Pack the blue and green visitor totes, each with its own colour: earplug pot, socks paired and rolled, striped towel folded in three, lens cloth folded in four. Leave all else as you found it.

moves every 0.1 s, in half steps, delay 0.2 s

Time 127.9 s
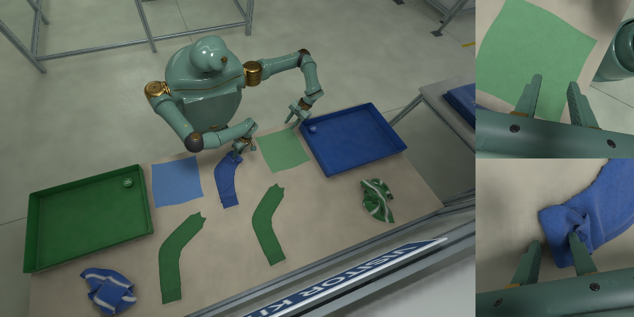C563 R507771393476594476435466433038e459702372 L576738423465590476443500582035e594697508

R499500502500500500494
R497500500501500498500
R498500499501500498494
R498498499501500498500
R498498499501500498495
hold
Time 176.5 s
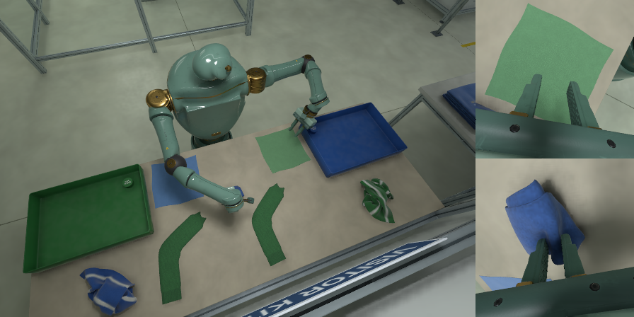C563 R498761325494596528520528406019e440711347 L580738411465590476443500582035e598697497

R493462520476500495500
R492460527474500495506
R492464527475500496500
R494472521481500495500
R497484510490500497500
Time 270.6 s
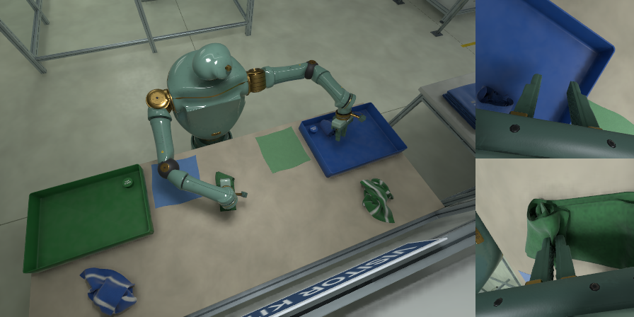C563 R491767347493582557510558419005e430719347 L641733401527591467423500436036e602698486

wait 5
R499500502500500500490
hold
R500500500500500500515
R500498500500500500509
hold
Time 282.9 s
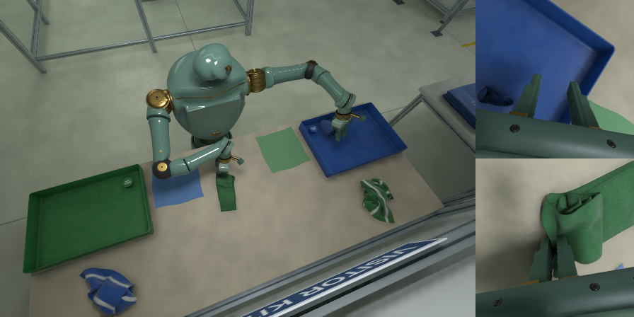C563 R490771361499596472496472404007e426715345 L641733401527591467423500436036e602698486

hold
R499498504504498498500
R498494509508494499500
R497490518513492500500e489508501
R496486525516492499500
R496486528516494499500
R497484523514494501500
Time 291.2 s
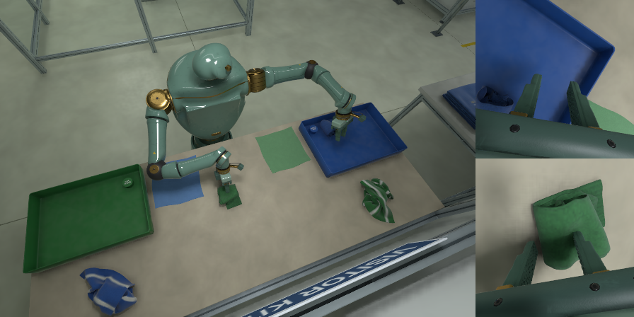C563 R493767343510593465527463411050e417722346 L641733401527591467423500436036e602698486

R500512500
R500510500
hold
hold
hold
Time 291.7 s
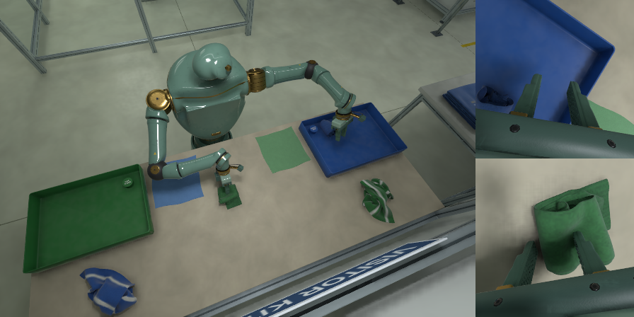C563 R493770342511593464527462411050e417724347 L641733401527591467423500436036e602698486

R500502497502500501495
hold
R500502497504500501495
R501500498504500501500
R501500498504500501495
R501500498504500501500
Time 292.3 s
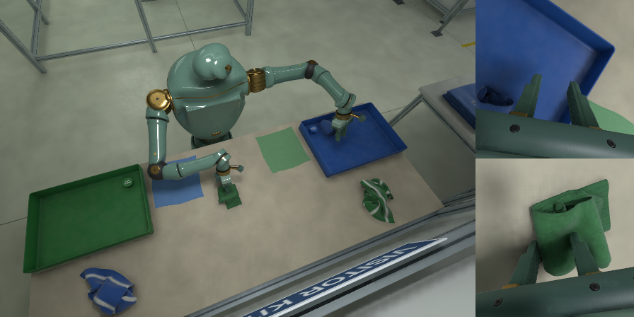C563 R494771342511593465527463411040e417724347 L641733401527591467423500436036e602698486

R498502499504500501495
R498502499
R501502498504500501495
R501502498
R501504498504500501495
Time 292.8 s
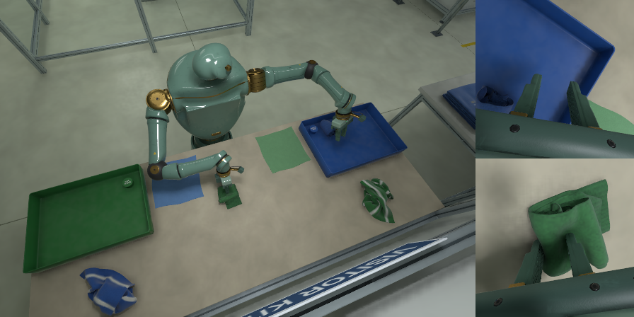C563 R494770341510594467527466410031e417724347 L641733401527591467423500436036e602698486

R500504500503500502500
R500504500503500502495
hold
R500506500503500500495
hold
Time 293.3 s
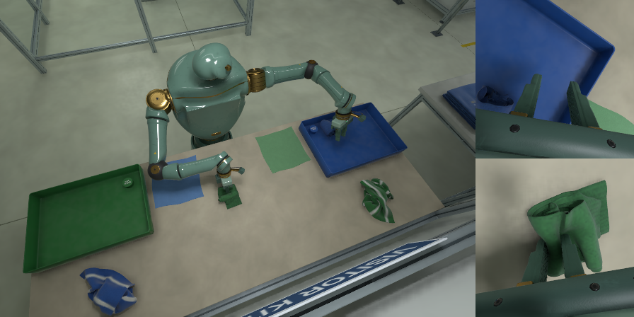C563 R494770341509595470528468409019e418723347 L641733402527591467423500436036e602698487

R497506500502500501495
hold
R499506502500500500496
hold
R499508502502500501496
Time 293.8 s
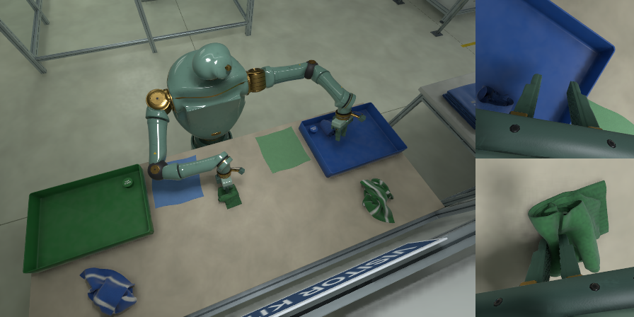C563 R494770340509595470528469409013e418723347 L641733402527591467423500436036e602698487

hold
hold
hold
R498504503506500502497
R497500508510500503500
R493494515515500504497
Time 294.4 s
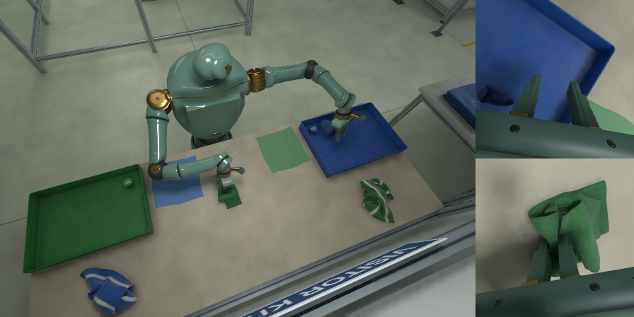C563 R494770341509595470528468409011e418723347 L641733402527591467423500436036e602698486

R492490524519500505500
R491486528521500506497
R491484525518500506500
R492480517518500506500
R497476508519500505497
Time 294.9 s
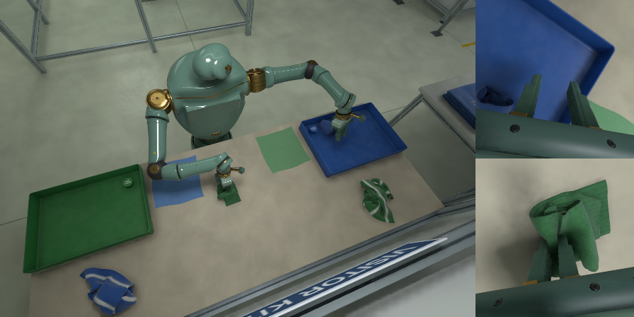C563 R493768345506598482529481406010e418720346 L641733401527591467423500436036e602698486

R500472500519500505500
R504472495516500505500
R505476491518498506500
R505480486519498505500
R506482482519498505500
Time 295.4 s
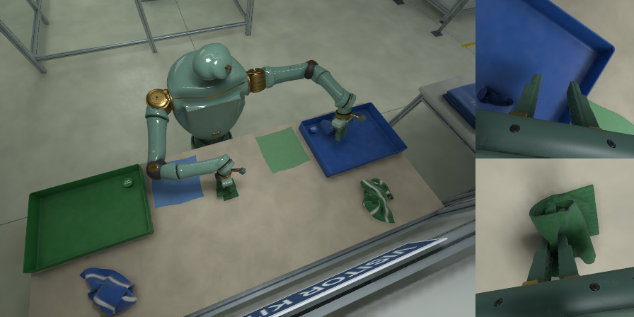C563 R492762346501600497529497404010e420714344 L641733401527591467423500436036e602698487

R506484479519498505500
R507486478520498507500
R509490479520498507500
R509494479518498506500
R507498478516498505500
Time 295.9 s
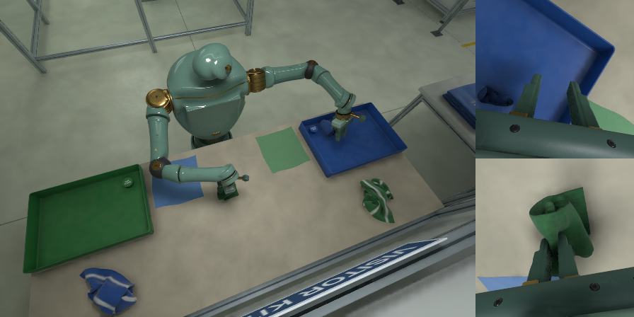C563 R494758341495599515530515406010e425710344 L641733401527591467423500436036e602698487

R508500476516498505500
R508502476516496505500
R508504476515496504500
R507508478512498504500
R507510480509498505500
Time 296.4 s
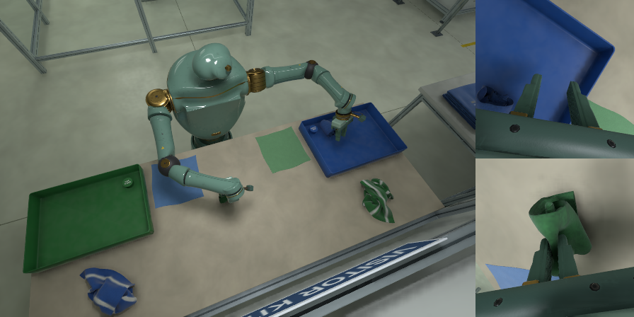C563 R496757335490595530531532410010e435708346 L641733401527591467423500436036e602698487

R505512484508498503500
R504510488
R503508492
R501504496500500500500
hold
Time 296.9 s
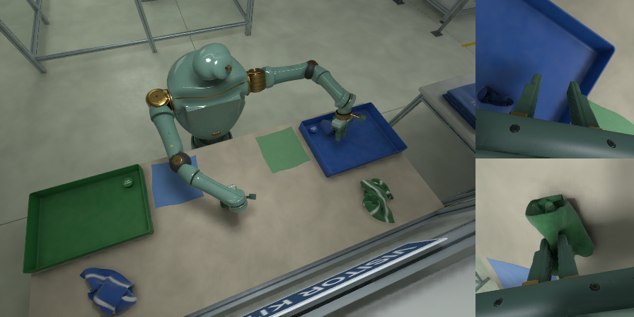C563 R498760330486591538531541414010e445708349 L641733401527591467423500436036e602698486

hold
R499498502
hold
hold
R500502497500500500495
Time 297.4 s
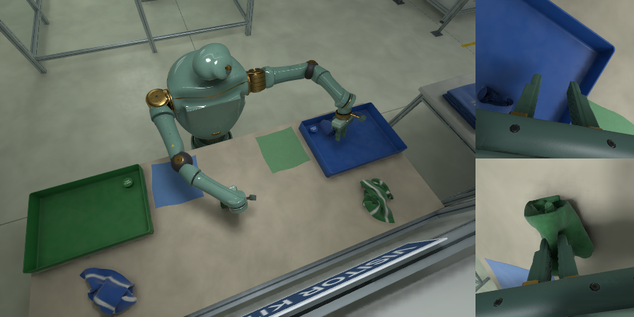C563 R498760329486591538531541414010e446708350 L641733401527591467423500436036e602698486

R501508496
R501512496498500499500
R502514497496500499505
R501512496496500499500
R502510497497500498514
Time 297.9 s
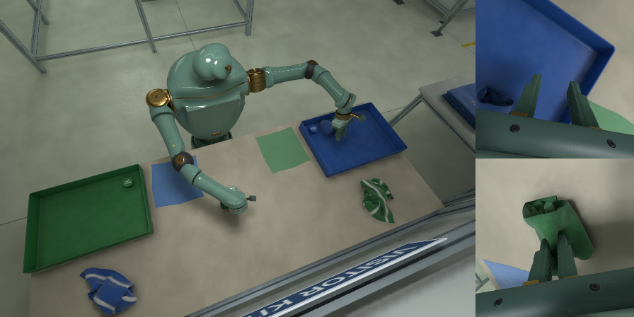C563 R498762329486592538531540414009e447709350 L641733401527591467423500436036e602698486

R501506498498500499507
hold
hold
R499498502500500500497
hold
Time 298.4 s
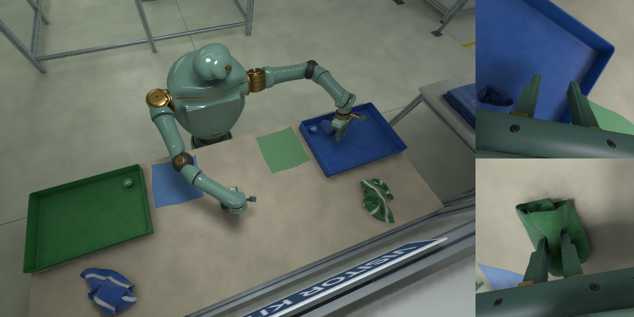C563 R499764328487593535532538413017e447710350 L641733401527591467423500436036e602698486

R500498500500500500510
hold
hold
R499500502
hold
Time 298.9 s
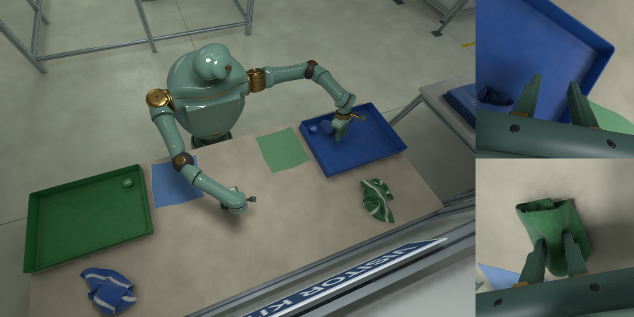C563 R499764328487593535532538413025e447710351 L641733401527591467423500436036e602698486

hold
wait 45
R500496500498500499500
R498492499497500498500
R501484496492500497500
R502478494488500496500
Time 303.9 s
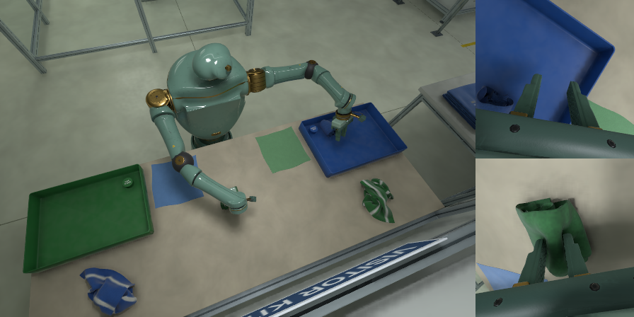C563 R499764328487593535532537413025e447710350 L641733401527591467423500436036e602698486

R502474494486500495500
R499472494485500496523
R499472502482500494500
R495472509479500491540
R492472517475500491536
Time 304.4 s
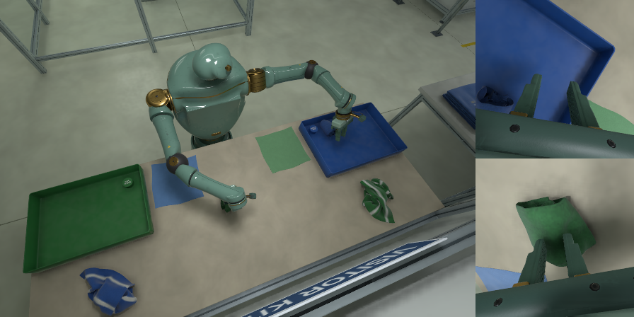C563 R499759326491596526533527410027e441708348 L641733401527591467423500436036e602698487

R491470521475500491539e450498487
R493474520478500493500e462500491
R495480516482500494500
R497488510
hold
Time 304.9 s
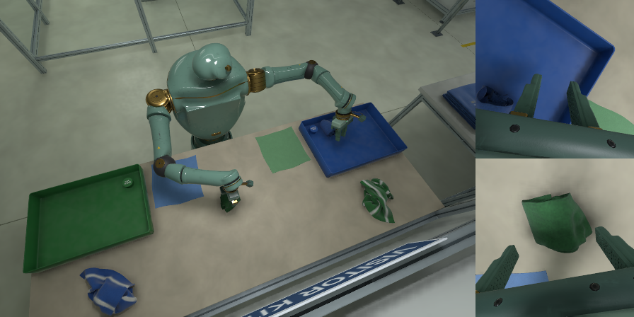C563 R498752330498600504534504406106e429706344 L641733401527591467423500436036e602698486

hold
hold
R500510500
R502520501500498500503
R504534501
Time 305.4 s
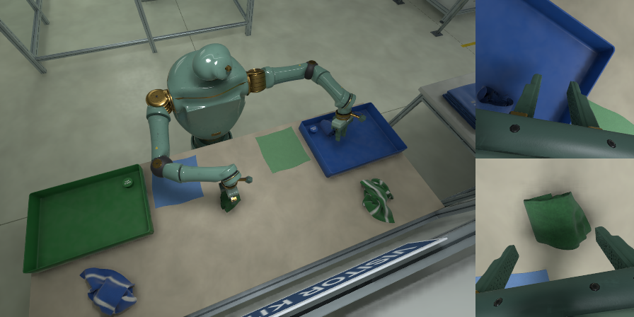C563 R497750331500600500534500406106e427706343 L641733401527591467423500436036e602698486

R504544501500496500503
R504546501
R503544500498496499500
R502536501
R500532503
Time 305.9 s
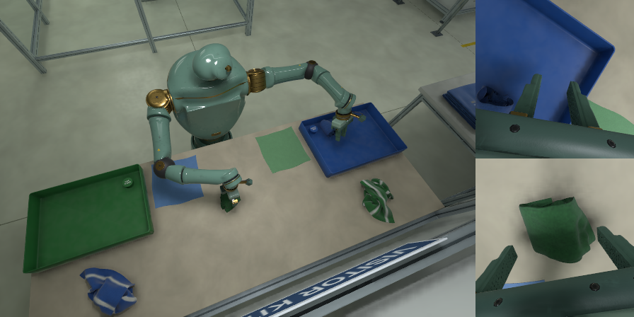C563 R498759331500600500537501407110e428712345 L641733401527591467423500436036e602698486

R499528502500500500500
R500528500
R500528500
R500528500
R499522502
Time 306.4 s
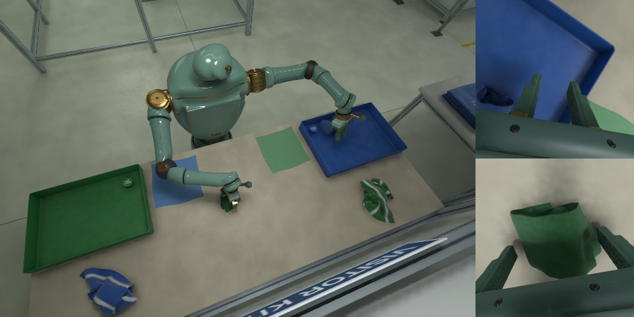C563 R499768331500600500538500407110e428718346 L641733401527591467423500436036e602698486

R499514502
R499506502
hold
hold
hold
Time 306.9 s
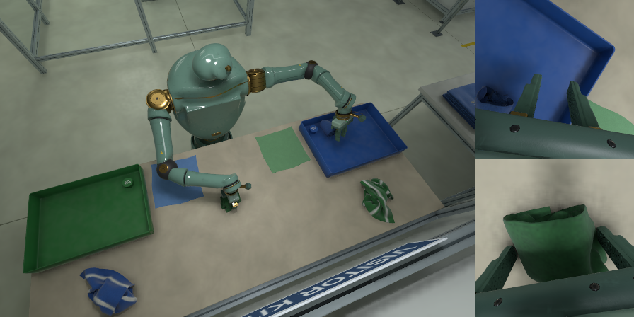C563 R499773331500600500538500407110e428721347 L641733401527591467423500436036e602698486

R501500496502500501497
R502502491
R504502488500500500497
R504500488
R503500490501500498497
R503500490
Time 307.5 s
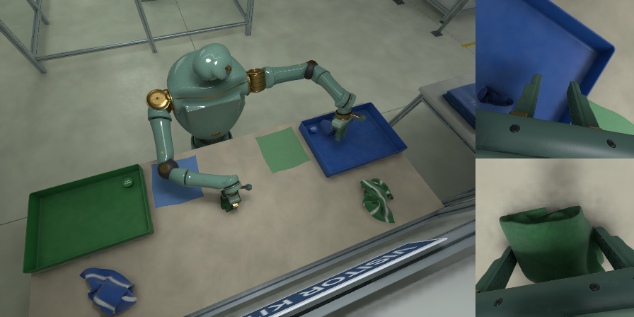C563 R499773330500600500538500407104e429721347 L641733401527591467423500436036e602698486

R503500490500500500497
R503500490
R502500494500500500497
hold
R500500500500500500497
